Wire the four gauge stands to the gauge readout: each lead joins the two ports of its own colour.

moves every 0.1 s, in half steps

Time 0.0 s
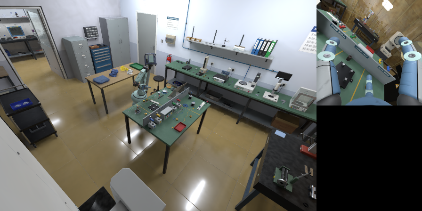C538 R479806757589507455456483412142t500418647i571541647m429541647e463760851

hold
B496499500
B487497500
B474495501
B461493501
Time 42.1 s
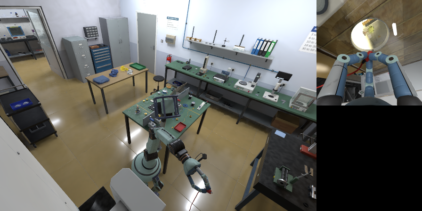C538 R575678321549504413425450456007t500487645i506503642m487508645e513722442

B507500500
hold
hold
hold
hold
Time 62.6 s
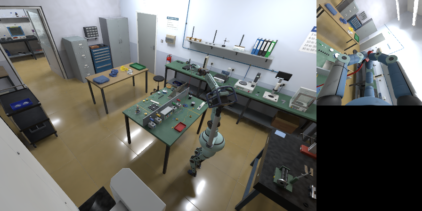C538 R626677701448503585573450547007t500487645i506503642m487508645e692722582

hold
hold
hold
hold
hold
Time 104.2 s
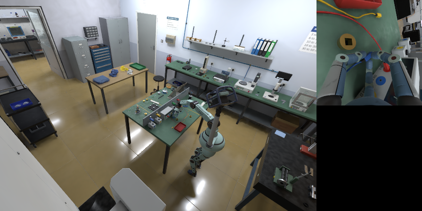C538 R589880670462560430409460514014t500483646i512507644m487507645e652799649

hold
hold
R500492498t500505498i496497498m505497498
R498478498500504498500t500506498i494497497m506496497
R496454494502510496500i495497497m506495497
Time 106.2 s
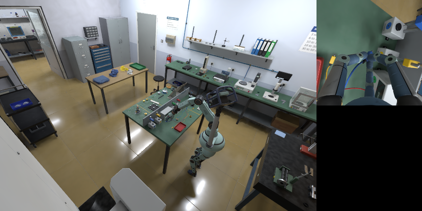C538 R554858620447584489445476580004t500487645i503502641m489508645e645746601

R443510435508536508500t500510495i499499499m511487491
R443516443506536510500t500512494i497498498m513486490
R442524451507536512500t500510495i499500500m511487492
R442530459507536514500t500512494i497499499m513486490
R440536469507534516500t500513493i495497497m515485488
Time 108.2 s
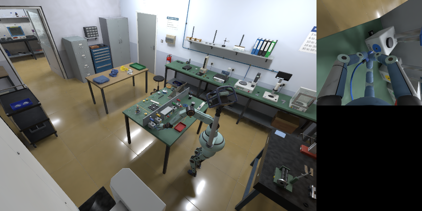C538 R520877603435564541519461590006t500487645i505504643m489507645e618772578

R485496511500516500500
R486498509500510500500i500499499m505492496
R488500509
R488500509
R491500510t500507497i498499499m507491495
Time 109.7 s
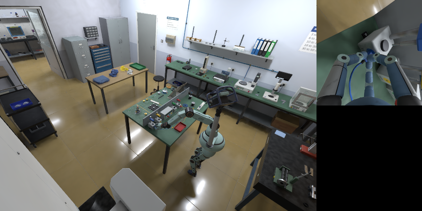C538 R515877607439563547528461588003t500487645i502501639m488506645e616777578

R496502504
R500500500
R502500498
hold
R502500500t500511494i500500501m512489491
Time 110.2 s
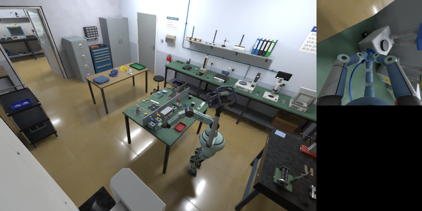C538 R515877607439563548528461588003t500487645i502501640m488507645e616776578

Rt500510495i501501501m512489492
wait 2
R500500500t500508496m509491494
R498500502t500503499m504496498
Rt500499500m499500500
R500500500t500497500i503501500m497501500
Rt500495500i504502500m496502500
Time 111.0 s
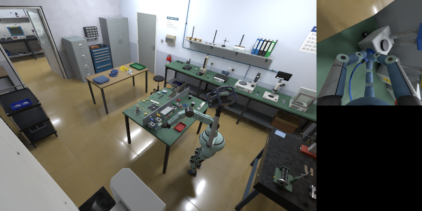C538 R515877607439563547528461588007t500485646i503502641m487508646e616777578

Rt500493500i511506503m494503500
Rt500494501i512507505m494503501
R502498498t500497501i511506505m497502501
R508488494i507504503
R515476489500502500500
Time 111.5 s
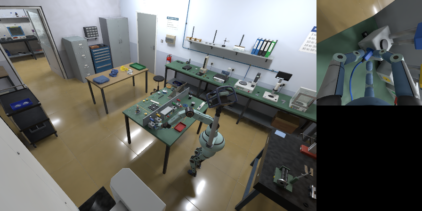C538 R516875607439563547528461588027t500478646i517510646m481511646e617775578

R529462483498506500500i503502501
R539456480496514500500
R545466486496524502500
R548480494494530502500
R544492500494534502500
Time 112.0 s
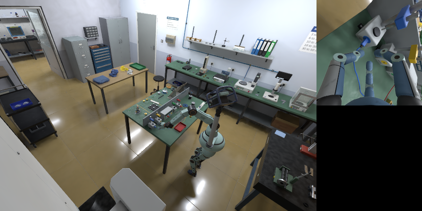C538 R528867604447564555545466583028t500478647i519511646m481511646e622765574

R540498504494536502500
R540502506494538502500
R538502506494538502500
R536502506494536502500
R536504506494536502500
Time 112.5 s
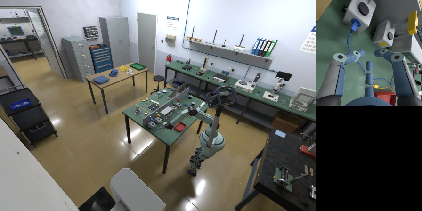C538 R539868605466567566571472564028t500478647i519511646m481511646e622765571

R534504506496536502500
R534502506496536502500
R534502506496536502500
R534500506494536500500
R532502506494536500500
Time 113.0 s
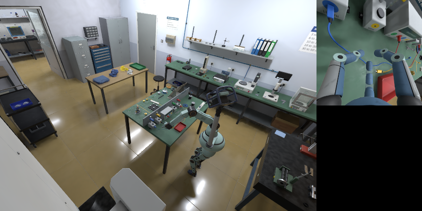C538 R549868607488570571589476539028t500478647i519511646m481511646e621766570

R532502506494538500500
R532502506494538500500
R532502506494536500500
R532504508494536500500
R532504508494536498500
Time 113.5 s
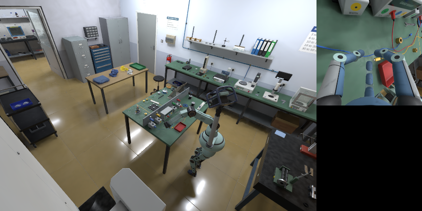C538 R559869609512574566597478507028t500478647i519511646m481511646e620769572

R530506507494534496500
R530508507494536496500
R530514509494536496500
R530516509494534496500
R532522508492536494500
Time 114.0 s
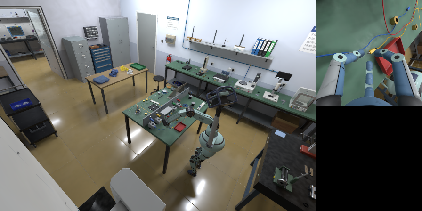C538 R568872611535577554594474477028t500478647i519511646m481511646e617773577

R530526509492534492500
R526526509494528492500
R522524505496522494500
R512514503498512496500
hold
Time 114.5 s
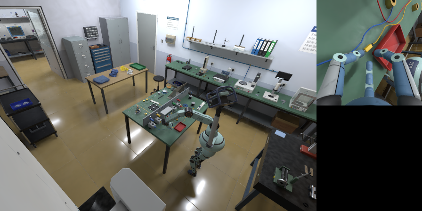C538 R574878612548577542586468460028t500478647i519511646m481511646e615780582

hold
R506506506500502500500
R513516513502502498500
R517522521504502496500
R519524521504502496500
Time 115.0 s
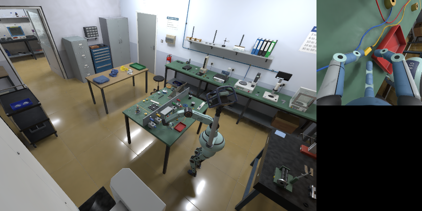C538 R576881614550575543585467459028t500478647i519511646m481511646e614782583

R515524515502502498500
R510520509
R506516506
R504514504
R502510502
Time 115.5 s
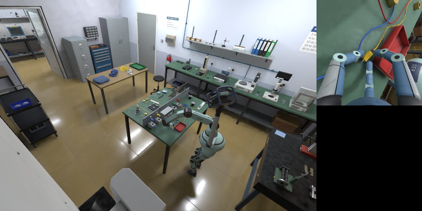C538 R579886617551574543584466458028t500478646i519511646m481511646e614784585

hold
Rt500499500
hold
Rt500499500i499500500
R500502500t500503499i495497498m505497498
R500504500t500504499i494497498
Rt500504499i494497498m506496498
Rt500503499i496498498m504497498
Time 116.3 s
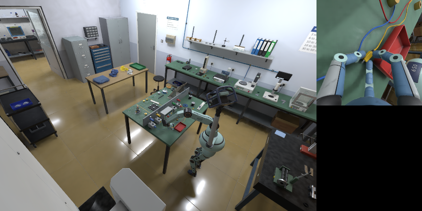C538 R579887617551574543584467458020t500482645i515509645m485509645e614784585

Rt500503500i497498499m503498499
Rt500502500i499499500
hold
Rt500502500i499499500m502498500
hold
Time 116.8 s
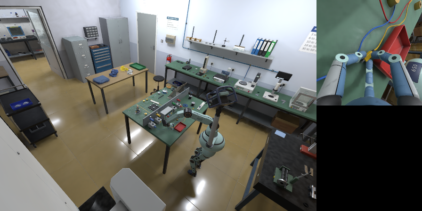C538 R579887617551574543584466458014t500484645i512507644m487508644e614784585

Rt500503499i498499499m503498499
Rt500503499i498499500m504497499
R500500498
R495498488500492500500t500503499i498499500
R491494476500484500500t500504499m503496498
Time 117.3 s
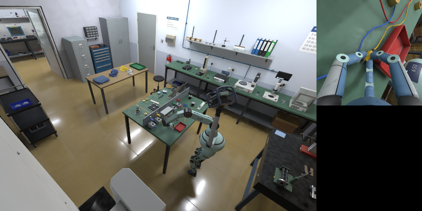C538 R579887616550574544585466459011t500484646i510506644m489508645e614784584

R486492463500478500500m503496498
R486490455500474500500i499499500
R485490449500470500500t500505499i499499500m504496498
R489494448500472500500
R493498444500472500500
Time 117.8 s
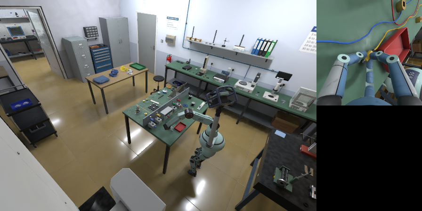C538 R575885604538574555592467481009t500486646i508505644m489508645e615779574

R495498440500474500500i499499499m504494497
R497500438500474500500
R499502440500474500500
R499502442500474500500
R499502446498476500500
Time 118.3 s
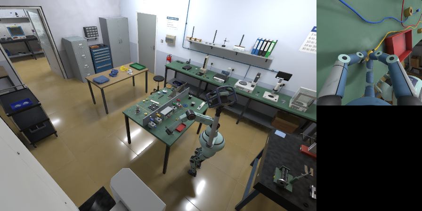C538 R574885589523574563594467505008t500486647i507504643m489508645e617775562

R500506462498484500500
R499510478500492500500
R500508492500496500500
hold
hold
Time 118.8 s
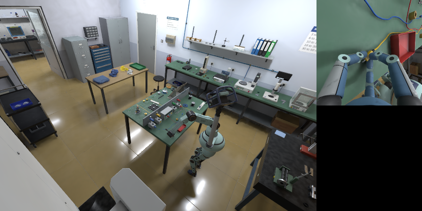C538 R573886583518574564593467513008t500486647i507504643m489508645e618774558

Rt500504498m503495498
Rt500501499m501498499
Rt500499500i501501500m499501500
Rt500497500i503502500m497502500
Rt500495500i505503500m496502500
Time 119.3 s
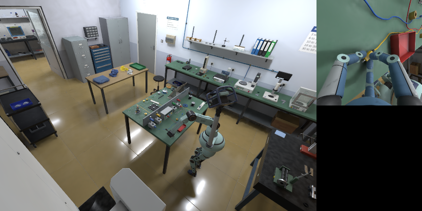C538 R573886583518575564593467513011t500484647i508504643m488509646e618774558

Rt500493500i508505502m493503500
Ri508505503m495502501
Rt500497500i507504503m496501501
hold
Ri503502501
hold
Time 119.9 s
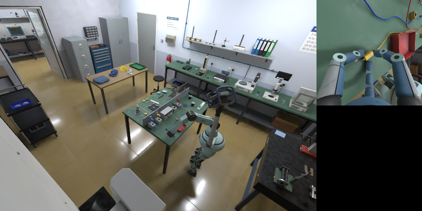C538 R573886583518575564593467513028t500478646i519511646m481511646e618774558

hold
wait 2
R500496500
R500484500
R502470502
R509458520500500498500
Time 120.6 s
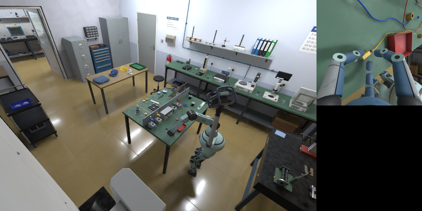C538 R574882583518575564593467513028t500477647i519511646m481511646e619772559

R520454541502500496500
R531468567502500496500
R540486586500500494500
R543492596500502494500
R545494598500504494500
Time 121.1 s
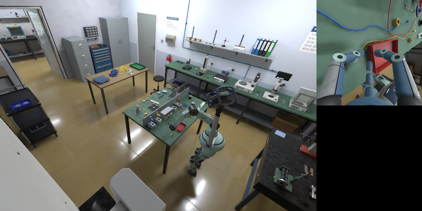C538 R583875604521574564592462512028t500477647i519511646m481511646e624762570

R545494596500504496500
R545494596498504498500
R547494596498504498500
R545494594500506500500
R545494596500506500500
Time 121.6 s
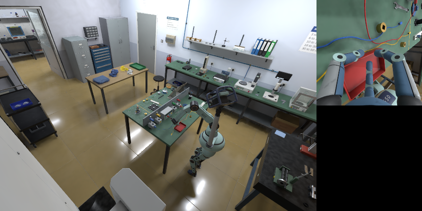C538 R594874628525574562592461509028t500477647i519511646m481511646e629757585

R545494596498506502500
R545494596498506502500
R545494596500508504500
R545494596502508504500
R545494594502506504500
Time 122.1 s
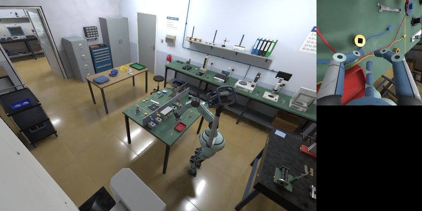C538 R608873657527575560593464503028t500477647i519511646m481511646e636754600

R545494596502506504500
R545494594502506506500
R545496594502506506500
R543500592502504504500
R540514584500500504500
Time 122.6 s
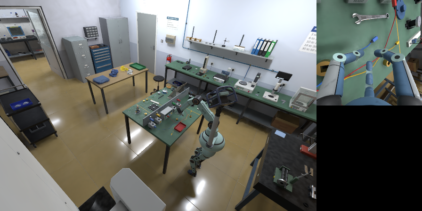C538 R620872682527576559595468498028t500477647i519511646m481511646e644754613

R536526574
R525528553500496500500
R514522531
R507512514500498500500
R502504504
